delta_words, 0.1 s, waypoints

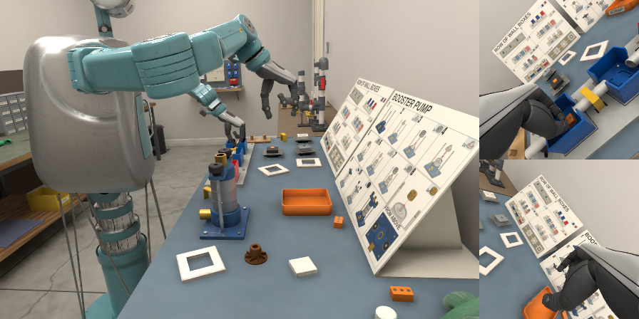R 100 149 815, 0 100 0, 98 0 22, 33, tips 15 13 124, 15 80 125, 6 44 74. L -37 336 1216, 0 100 0, -99 0 12, 0, tips 15 -38 124, 16 -56 125, 6 -43 74. Base. Camera 382, -2 31 95, 100 7 0

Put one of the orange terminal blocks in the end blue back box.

R right 0 cw 1t500500500m500500500 L right 2 up 5 near 2 tipaway 0 open 3t500506500i500495500m500500500 B500499500
